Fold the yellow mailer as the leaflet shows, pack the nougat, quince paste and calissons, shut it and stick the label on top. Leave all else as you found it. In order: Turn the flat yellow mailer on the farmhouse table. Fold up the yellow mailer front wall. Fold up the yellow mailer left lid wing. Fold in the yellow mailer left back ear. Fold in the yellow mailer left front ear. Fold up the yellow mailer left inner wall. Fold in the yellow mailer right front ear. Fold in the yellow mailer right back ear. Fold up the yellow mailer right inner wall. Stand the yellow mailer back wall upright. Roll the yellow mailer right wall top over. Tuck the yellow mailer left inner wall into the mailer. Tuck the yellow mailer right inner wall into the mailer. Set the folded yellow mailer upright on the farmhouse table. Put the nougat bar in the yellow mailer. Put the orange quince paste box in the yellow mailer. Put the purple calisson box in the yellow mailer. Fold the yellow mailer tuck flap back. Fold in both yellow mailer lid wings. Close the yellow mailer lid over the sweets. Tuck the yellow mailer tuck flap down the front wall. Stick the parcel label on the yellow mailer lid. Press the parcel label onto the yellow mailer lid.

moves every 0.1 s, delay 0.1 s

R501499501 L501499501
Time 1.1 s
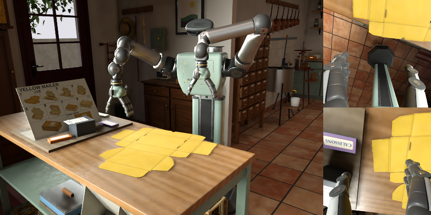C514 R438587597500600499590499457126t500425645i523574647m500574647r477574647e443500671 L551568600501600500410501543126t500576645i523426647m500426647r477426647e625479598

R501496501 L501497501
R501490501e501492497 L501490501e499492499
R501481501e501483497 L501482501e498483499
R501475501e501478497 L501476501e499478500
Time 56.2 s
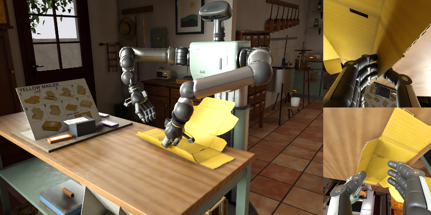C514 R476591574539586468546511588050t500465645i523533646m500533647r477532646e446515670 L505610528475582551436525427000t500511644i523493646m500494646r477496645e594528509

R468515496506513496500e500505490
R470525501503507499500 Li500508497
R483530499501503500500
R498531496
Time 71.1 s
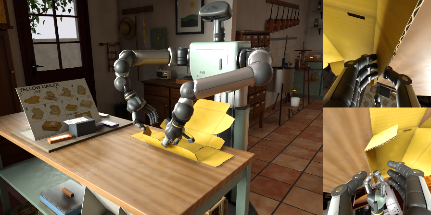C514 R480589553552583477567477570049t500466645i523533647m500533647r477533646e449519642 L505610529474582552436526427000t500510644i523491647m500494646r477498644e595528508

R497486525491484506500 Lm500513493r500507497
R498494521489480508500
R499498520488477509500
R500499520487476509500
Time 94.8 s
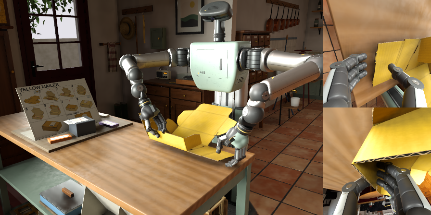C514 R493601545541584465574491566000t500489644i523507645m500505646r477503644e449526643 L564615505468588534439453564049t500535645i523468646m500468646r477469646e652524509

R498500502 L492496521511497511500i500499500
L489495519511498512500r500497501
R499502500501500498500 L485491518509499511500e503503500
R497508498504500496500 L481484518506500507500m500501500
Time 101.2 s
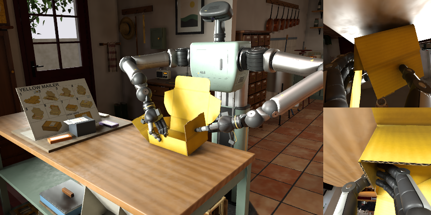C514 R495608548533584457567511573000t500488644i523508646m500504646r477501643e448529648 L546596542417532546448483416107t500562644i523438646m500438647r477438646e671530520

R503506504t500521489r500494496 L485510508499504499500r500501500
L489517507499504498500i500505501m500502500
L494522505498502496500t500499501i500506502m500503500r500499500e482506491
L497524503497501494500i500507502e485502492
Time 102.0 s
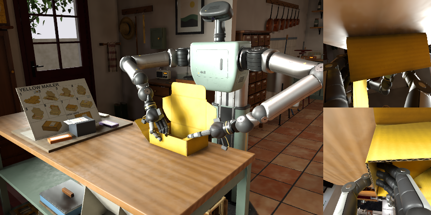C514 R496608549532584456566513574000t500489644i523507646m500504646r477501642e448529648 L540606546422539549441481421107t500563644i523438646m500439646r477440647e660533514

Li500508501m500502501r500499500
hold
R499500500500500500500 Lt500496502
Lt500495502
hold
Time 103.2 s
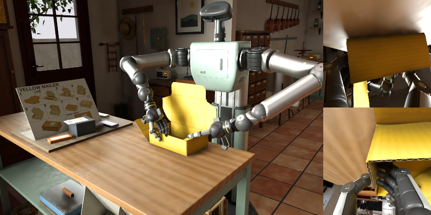C514 R496608549532584456566513574001t500487644i523509646m500506646r477503643e448529648 L540606546422541547442479421107t500564645i523437646m500439647r477441647e660533514

Rt500498500i500502500m500502500r500502500
Rt500493500i500507500m500508500r500509501 Li500505501
Rt500488500i500511500m500515499r500515502 Lt500496501i500504501m500502501r500499500
Rt500487500i500513500m500516500r500517503 Lt500497501
Rt500487500i500513500m500515500r500517502 Li500503501m500501501
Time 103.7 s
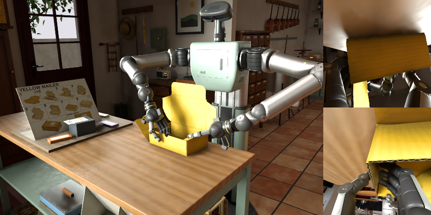C514 R496608549532584456566513574018t500480644i523516646m500515646r477513645e448529648 L540606546422541547442479421107t500563644i523437646m500439646r477441647e660533514

Rt500487500i500513500m500513500r500515501 Lt500498501
Rt500489500i500511500m500511500r500512500 Lt500497501i500504501m500502500
Rt500493500r500508500 Lt500495501i500505501m500503500r500501500
Rt500498500
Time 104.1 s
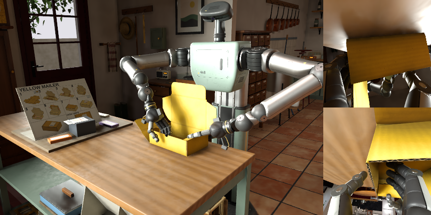C514 R496608549532584456566513574046t500466645i523531646m500531646r477530646e448529648 L540606546422541547442479422107t500564644i523437646m500439647r477440647e660533514

hold
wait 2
R499499501 Lt500496502
R496489507501500500500 Li500504501
R491476513 Lt500497501m500502501r500499500
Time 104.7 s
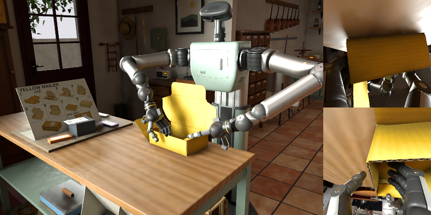C514 R495607549532584456566513574050t500465645i523533646m500533646r477533646e448529648 L540606546422541547442479422107t500564644i523437646m500439646r477441647e660533514

R488469516500498500500
R487467518499496501500 Lt500496501
R486472518495490504500 Lt500495501i500505501m500503500r500501500
R484479520491483506500 Lt500494501
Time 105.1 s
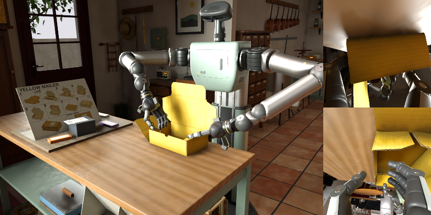C514 R491594557532584457563515577050t500465645i523533646m500533646r477533646e446522657 L540606546422541547442479422107t500564644i523437646m500439647r477440647e660533514

R484485521489479508500
R484486521488478509500
R484486521487477509500 Lt500495502
R484486521488477509500e501493530 Lt500496502
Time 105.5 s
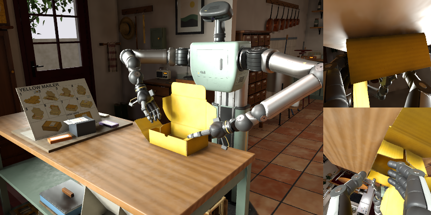C514 R484587566536581453533536587050t500465645i523533646m500533646r477533646e445519671 L540606546422541547442479422107t500563644i523437646m500439646r477441647e660533514

R484486522488477509500e503492529 Li500504501m500502501
R484486521488477509500 Lt500496501r500499500
R484487521488477509500
R484487521488478509500 Lt500495501i500505501r500501500
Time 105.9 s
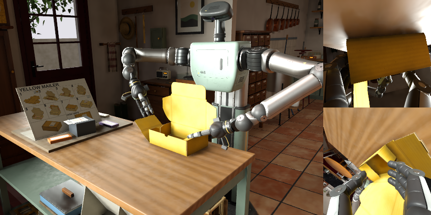C514 R477580576540578452496554584050t500465645i523533646m500533646r477533646e447517684 L540606546422541547442479421107t500564645i523437646m500439647r477441647e660533514

R484486521488477509500 Lt500494501m500503500
R484486521488477509500
R483490521489479508500
R481498521490482506500
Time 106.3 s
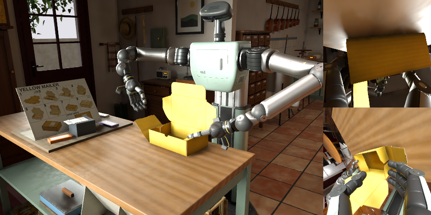C514 R471574586546575452461565565050t500465645i523533646m500533646r477533646e449516694 L540606546422541547442479422107t500563644i523437646m500439646r477441647e660533514

R479509522492487504500 Lt500496502
R477521523495492502500 Lt500496501i500504501m500502501r500499500
R475531524497496500500 Lt500497501
R475536523498499499500
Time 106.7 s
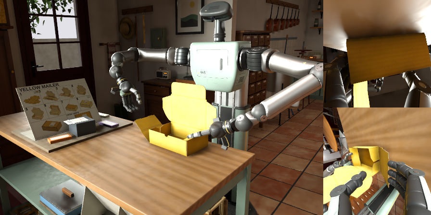C514 R461580596550573453448569550050t500465645i523533646m500533646r477533646e452518700 L540606546422541547442479421107t500564644i523437646m500439646r477441647e660533514

R480539519498500497500 Lt500496501
R488541512497500496500 Lt500495501i500505501m500503500r500501500
R502541498495501494500e497510495
R515541486493501492500e496511488
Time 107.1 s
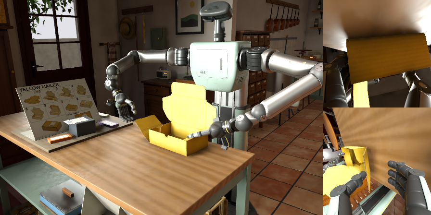C514 R454598603554568450451573547050t500465645i523533646m500533646r477533646e452522703 L540606546422541547442479422107t500564644i523437646m500439647r477441647e660533514

R515528487494500494500e497511490
R506510495
R501500499 Lt500496502m500502501
R501499500500501500500 Li500504501
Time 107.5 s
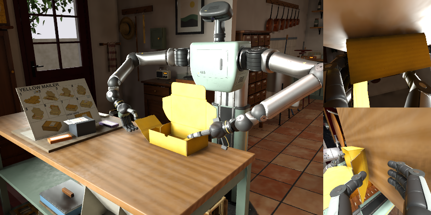C514 R458607599558560445456580542050t500465645i523533646m500533646r477533646e451526699 L540606546422541547442479422107t500563644i523437646m500439646r477441647e660533514

Lt500497501r500499500
Lt500495501r500500501
R498501502506500507500 Li500505501m500503500
R496502506513501514500 Lt500494501r500501500
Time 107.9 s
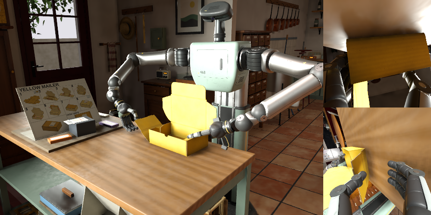C514 R459607599558560445457580542050t500465645i523533646m500533646r477533646e451526699 L540606546422541547442479421107t500564644i523437646m500439647r477440647e660533514

R502500501511501512500 Lt500493502i500506501m500504501r500502500
R511500493
R519500484497500497500
R524500477492500491500 Lt500494501r500501500
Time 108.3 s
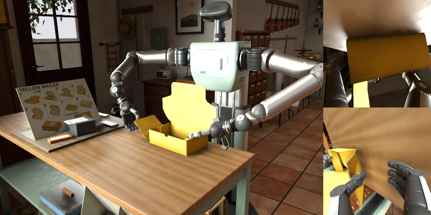C514 R461608598548574453447567552050t500466645i523533646m500533646r477533646e451524698 L540606546422541547442479422107t500564644i523437646m500439647r477441647e660533514

R526498475488501487500
R526495475485501484500
R525493477483501482500 Lt500494502i500505501m500503500
R524492477483500482500
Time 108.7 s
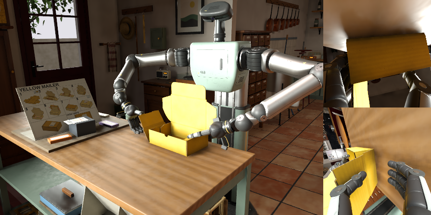C514 R472606587561553441463585537050t500466645i523533646m500533646r477533646e450529696 L540606546422541547442479422107t500564644i523437646m500439647r477441647e660533514

R525488478492500492500 Lt500495502
R525483478503500504500e496492489 Lr500499500
R523483479512500513500 Lt500495501i500504501m500502500
R518489483516500518500t500499500 Lt500495501
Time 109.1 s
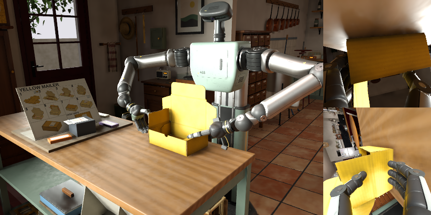C514 R482600577564546438467589533049t500466644i523533646m500533646r477533646e449532692 L540606546422541547442479421107t500564645i523437646m500439646r477441647e660533514

R515495486518500519500t500498501
R515500487519500520500t500496501 Lm500502501
R514506487518499520500
R513511488518499520500t500496501
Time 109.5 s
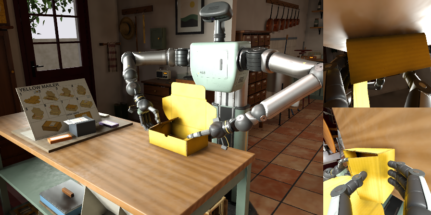C514 R488599571546576454446565554049t500466645i523533646m500533646r477533646e446524678 L540606546422541547442479421107t500564644i523437646m500439646r477441647e660533514

R509518492515500516500
R505524495509500510500t500498501 Lt500494502i500505501m500503501r500501500
R502519498504500505500r500500501
R501509500t500502500
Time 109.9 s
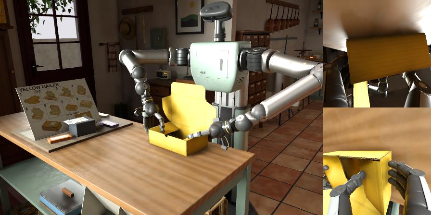C514 R491607568531590470436543563053t500463645i523534646m500534646r477534646e446519658 L540606546422541547442479422107t500564644i523437646m500439647r477441647e660533514

R501504501501500500500t500507499i500498500m500498500r500497500 Lr500501500
Ri500497500 Lt500493501i500506501m500504500
Rm500497500
Lr500501500
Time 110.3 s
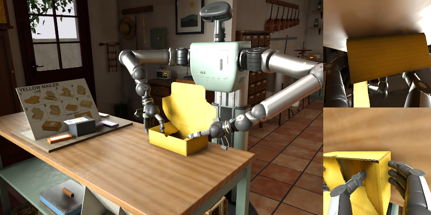C514 R491608568530591470435542564051t500465645i523533646m500534646r477534647e446520656 L540606546422541547442479422107t500564645i523437646m500439647r477441647e660533514

Li500505501m500503501
R501502500r500497500 Lt500494502
R501505499504499504500 Lt500495502i500504501m500502501r500499500
R501507498510499510500 Lt500496501m500502500
R501509498513499513500e513486454
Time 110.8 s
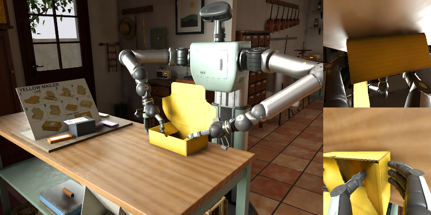C514 R491608568528592472434539564050t500465645i523533646m500533646r477533646e447519654 L540606546422541547442479422107t500564644i523437646m500439647r477441647e660533514

R500509498513500513500t500505500i500496500m500496500r500496500e516486454 Lt500495501
R499509500513500513500
R499509501513500514500i500496500r500496500
R500508500512500514500t500505499i500497500m500497500e526488455
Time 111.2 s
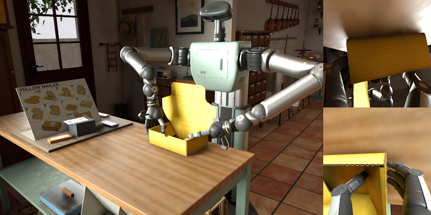C514 R491611567510599491429513569042t500470645i523530646m500530646r477530647e452513635 L540606546422541547442479422107t500564644i523437646m500439647r477441647e660533514

R501506500511500513500t500505499i500497500m500497500r500497500e529485457
R500504500510500511500t500505499i500497500m500497500e528486464
R500503500508500508500m500497500r500497500e524490472
R500501500504500505500t500504500i500497500m500497500
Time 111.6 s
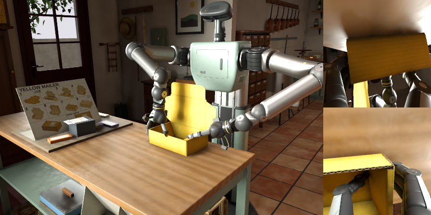C514 R491614567492599508429488569036t500473644i523527646m500527646r477527647e464508616 L540606546422541547442479422107t500564644i523437646m500439647r477441647e660533514

Rt500505499i500496499m500496499r500496499
Rt500506499i500495499m500495499r500495499
Rt500506499i500494499m500495499r500495499
R500500500t500507499m500495499r500495499
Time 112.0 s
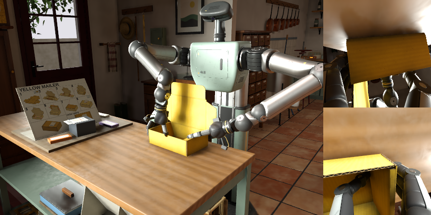C514 R491614568487598512430483569031t500476644i523525646m500525646r477525646e467507613 L540606546422541547442479422107t500564644i523437646m500439647r477441647e660533514

Ri500495499m500495499r500495499
Rt500503499i500496499m500496499r500496499
Rt500500501i500497500m500498500r500498500 L502510499
R500500500t500504499i500495499m500495499r500495499
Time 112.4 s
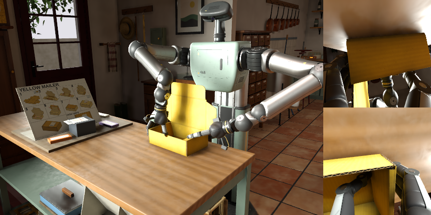C514 R490614568487598512430483569028t500478644i523524646m500524646r477524646e467507613 L540606546422541547442479422107t500564644i523437646m500439647r477441647e660533514

R499500501500500499500t500509497i500492498m500492498r500492498
R498500502498500497500t500511496
R497500503496500495500t500513496i500491498m500491498r500491498
R497500503494500493500t500514495i500491498
